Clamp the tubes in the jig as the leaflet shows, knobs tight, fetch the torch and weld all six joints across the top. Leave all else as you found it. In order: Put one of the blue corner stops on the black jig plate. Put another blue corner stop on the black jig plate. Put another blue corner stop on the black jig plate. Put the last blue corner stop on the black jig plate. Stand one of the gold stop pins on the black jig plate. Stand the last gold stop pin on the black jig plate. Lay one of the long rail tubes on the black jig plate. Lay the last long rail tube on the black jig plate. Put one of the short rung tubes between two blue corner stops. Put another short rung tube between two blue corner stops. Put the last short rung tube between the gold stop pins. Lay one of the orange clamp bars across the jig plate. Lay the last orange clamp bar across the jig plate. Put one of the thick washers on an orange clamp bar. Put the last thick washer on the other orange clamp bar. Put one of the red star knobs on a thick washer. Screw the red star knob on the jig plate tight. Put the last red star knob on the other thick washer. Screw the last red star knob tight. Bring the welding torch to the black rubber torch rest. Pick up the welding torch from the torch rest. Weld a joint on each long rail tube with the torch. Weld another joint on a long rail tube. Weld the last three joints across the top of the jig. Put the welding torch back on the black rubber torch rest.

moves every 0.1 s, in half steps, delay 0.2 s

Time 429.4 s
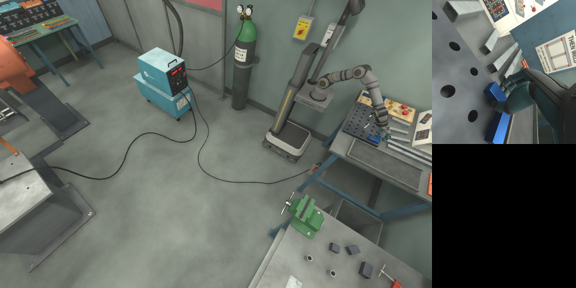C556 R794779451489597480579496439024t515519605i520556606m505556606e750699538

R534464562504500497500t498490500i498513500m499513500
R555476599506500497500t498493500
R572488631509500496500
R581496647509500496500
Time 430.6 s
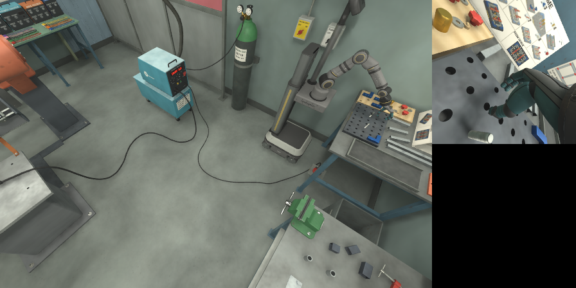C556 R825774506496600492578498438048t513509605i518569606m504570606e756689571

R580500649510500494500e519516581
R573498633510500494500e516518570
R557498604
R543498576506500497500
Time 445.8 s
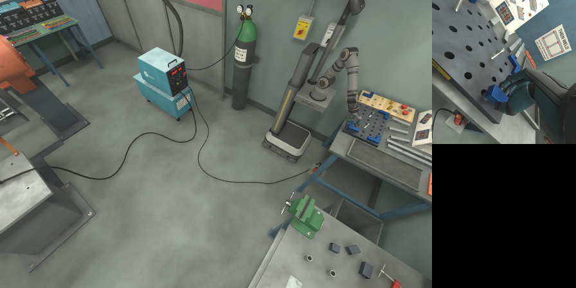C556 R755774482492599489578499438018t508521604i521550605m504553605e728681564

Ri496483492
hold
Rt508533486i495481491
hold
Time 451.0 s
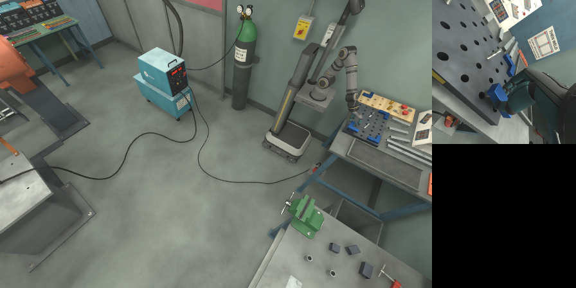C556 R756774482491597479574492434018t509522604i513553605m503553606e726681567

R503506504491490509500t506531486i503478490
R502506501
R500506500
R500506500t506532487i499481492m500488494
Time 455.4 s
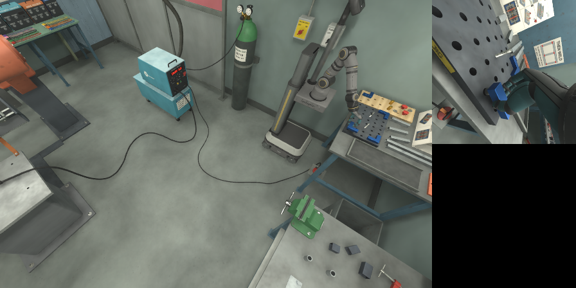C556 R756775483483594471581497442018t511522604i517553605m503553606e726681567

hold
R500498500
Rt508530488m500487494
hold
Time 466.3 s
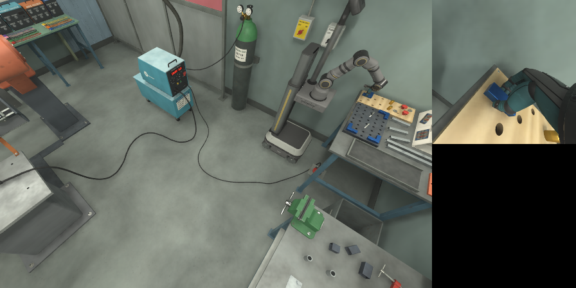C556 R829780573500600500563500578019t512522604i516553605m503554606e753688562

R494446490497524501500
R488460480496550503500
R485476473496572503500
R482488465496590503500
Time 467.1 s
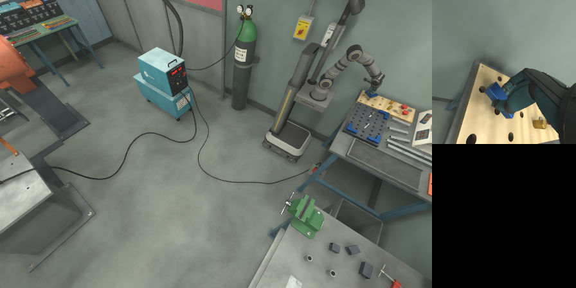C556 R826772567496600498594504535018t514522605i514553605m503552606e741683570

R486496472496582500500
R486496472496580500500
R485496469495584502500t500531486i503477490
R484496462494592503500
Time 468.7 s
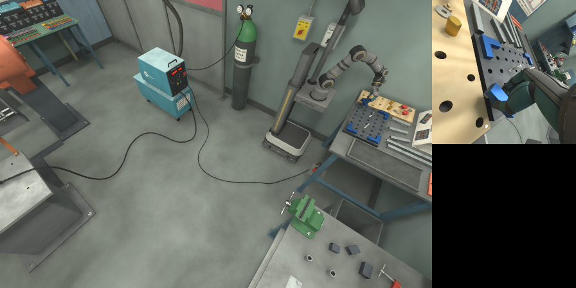C556 R814772544489599506478503402018t512522604i514553605m503553606e753687573

R487506474495564504500
R490514481496544503500
R493516487498526504500
hold
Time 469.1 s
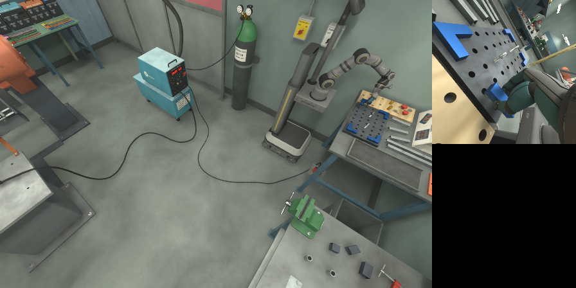C556 R811772540490599508444501417018t512522604i514553605m503553606e758690572

hold
hold
hold
R498500499498498499500
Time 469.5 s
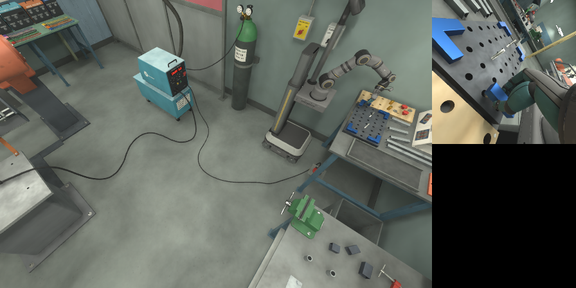C556 R811774539489599508438500422018t512522604i514553605m503553606e761692571

R499502497496494498500
R500506496495492497500
R499506493495492497500
R500506496t502532486i503478490m501489494
R499506497
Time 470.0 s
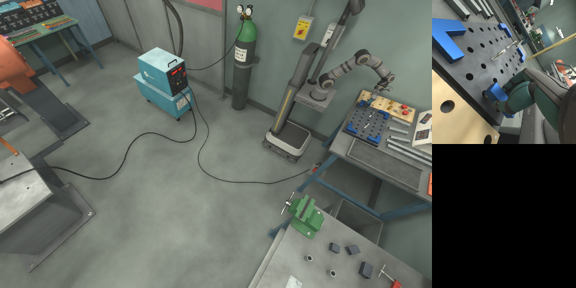C556 R811775539490599506440499420018t512522604i514553605m503553606e761692571

R498506499
R498506499t503531487i501480492m500488495
R499508497
R499512497t505531487i498482493m500486494
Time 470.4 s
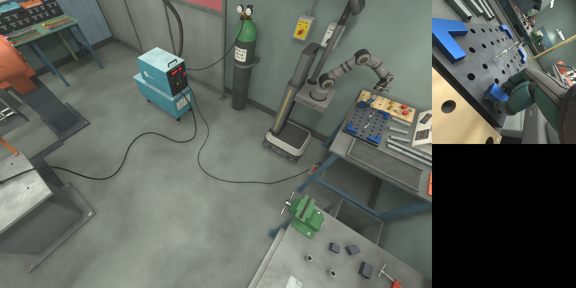C556 R811776539490599505441498419018t510522604i519552605m504554606e761692572

R501516498t507532487i493489496
R501498498
R498496499t510532487i497485494m501487494
Rt511532487i498483493
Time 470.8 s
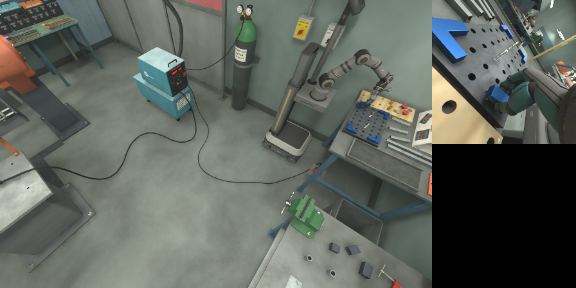C556 R811777538491599504441498419018t507521604i519551605m503554605e761692572

hold
hold
hold
R498490499
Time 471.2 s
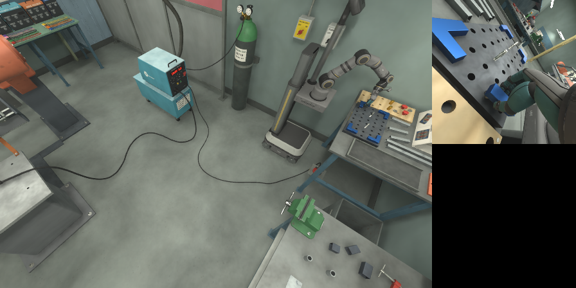C556 R811776539490599505441498419019t511521604i519552606m503553605e761692572

R498482499
R498480499t506532486i498480491m500488495
hold
hold
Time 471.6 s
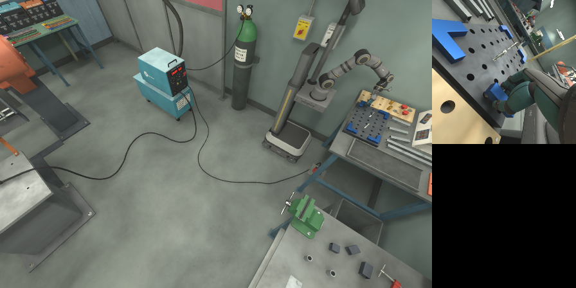C556 R811775539491599505441498419019t512522604i519553606m503553605e761691572

hold
hold
hold
R499504497503504504500
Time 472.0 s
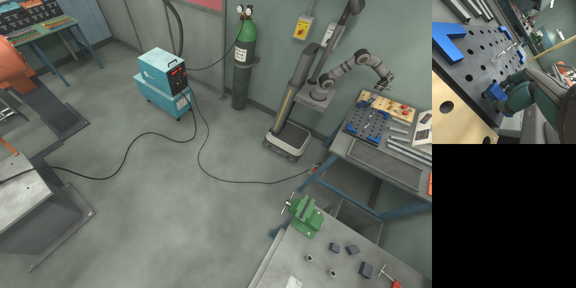C556 R811774539491599505441498419018t513521604i522552606m502553605e760691572

R499508497506506506500
R499510497
R499508497
R498506499
R498506499t506532486m501489495
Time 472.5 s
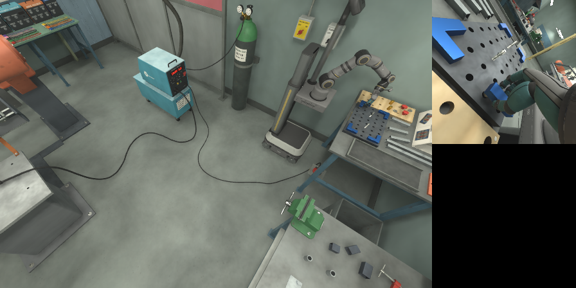C556 R811775539488599507439499421018t513521604i522552606m502553605e762692571

R498506499
R499508497
R499510497
R501512498
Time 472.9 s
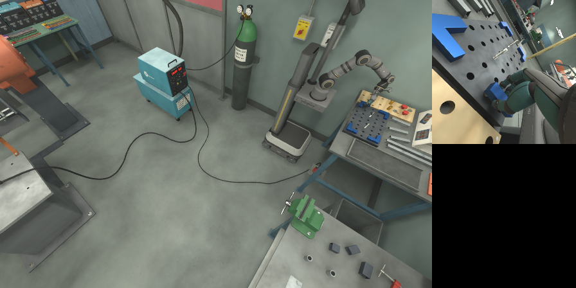C556 R810777539488599508439499421018t514522604i522553606m502553605e762693571

R501516498
R502498496
hold
R499486497
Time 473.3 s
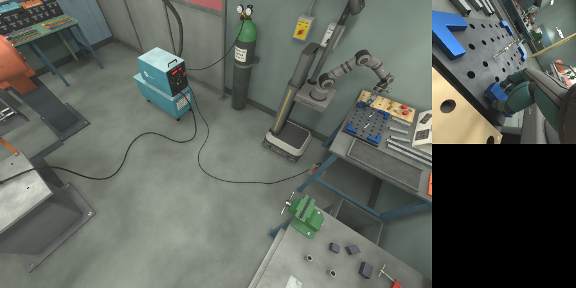C556 R810778539488599507439499421018t514521604i522552605m502553605e763693571

Rt506533486i495479491
hold
hold
R499486497
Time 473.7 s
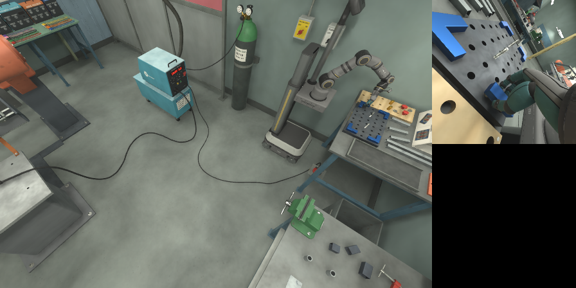C556 R811777539488599508439499421018t514521604i521553606m502553605e762693571

R499476497
R499474497
hold
Rt504532486i496477489
hold
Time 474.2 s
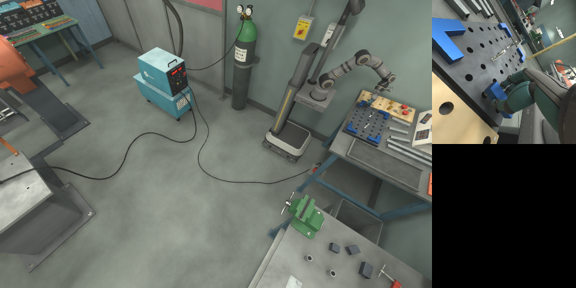C556 R811774538488599508439499421018t516522604i520553606m502552605e761692571

hold
hold
hold
hold
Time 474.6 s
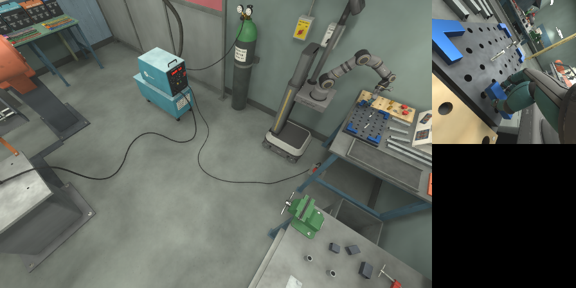C556 R811774538488599508439499421018t516522604i519553606m502551605e761692571

hold
hold
Rt502532486i497477490
hold
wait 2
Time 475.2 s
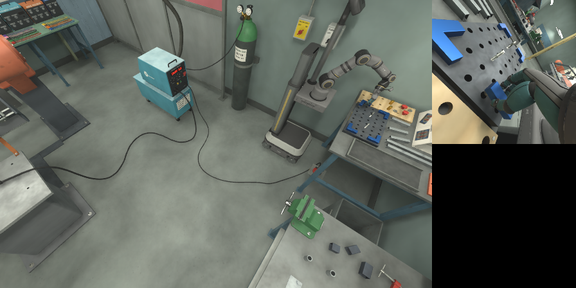C556 R811774538488599508439499421018t516522604i520553606m502552605e761692571

hold
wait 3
Rt501532486i496477489m502490495
hold
hold
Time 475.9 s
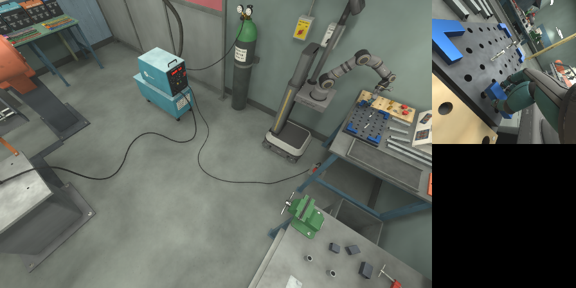C556 R811774538488599508439499421018t516522604i520553606m502552605e761692571

hold
hold
hold
hold
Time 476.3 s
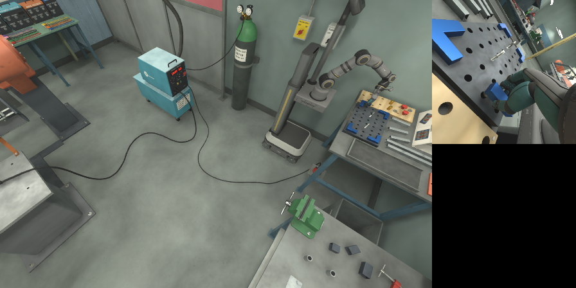C556 R811774538488599508439499421018t513522604i521553606m504553605e761692571

hold
Rt506532486i496477489
hold
hold
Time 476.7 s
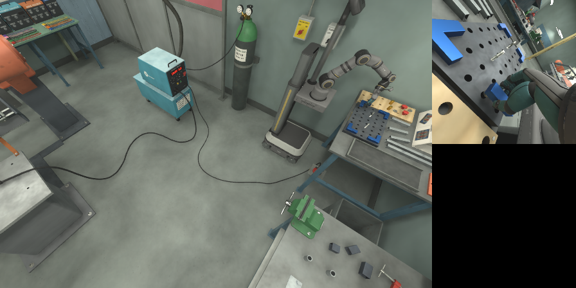C556 R811774538488599508439499421018t512522604i521553606m504553606e761692571

hold
Ri499478490m500490496
R500500500503496504500
R501506498505490507500
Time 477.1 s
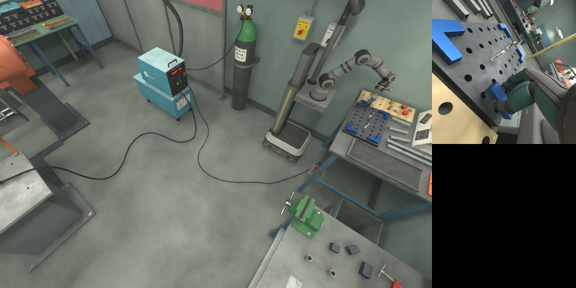C556 R811774538488599508439499421018t515522604i517553606m504552605e761692571

R503510499507484508500
R501510498505486507500
R500508500
R498506499t501532486
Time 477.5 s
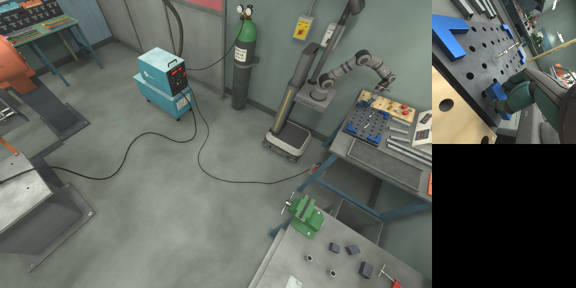C556 R811775539484598509444499417018t516522604i517553605m504552605e762693571

R498506499
R498506499
R499508497
R499510497
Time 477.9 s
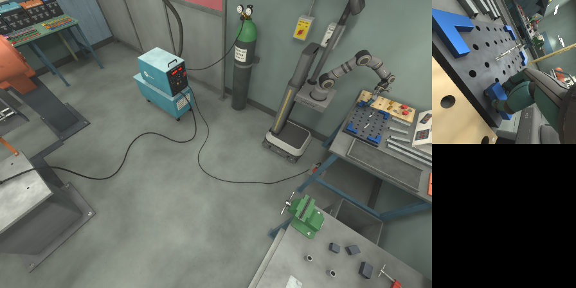C556 R811776539483598509446499416018t515522604i517553605m504552605e763693571

R499514497
R499498497
hold
hold
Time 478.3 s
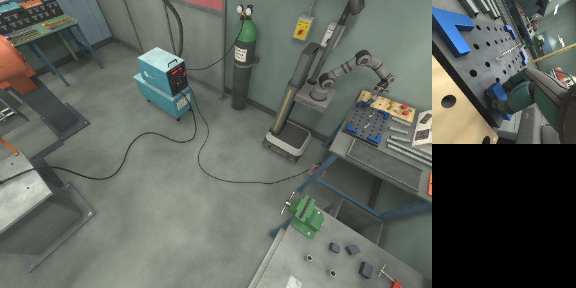C556 R811777539483598509446499416018t514521604i516553605m504551605e763693571

hold
Rt501532486
hold
hold
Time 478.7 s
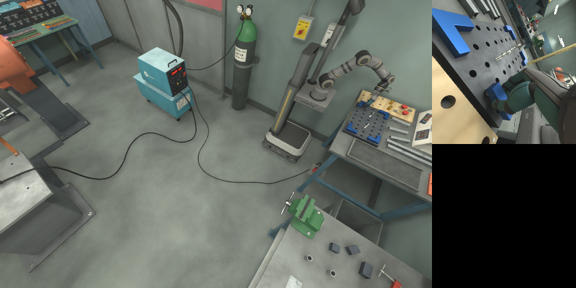C556 R811776539483598509446499416018t514521604i516553605m504551605e763693571

R500492500
R500482500
R500480500
hold
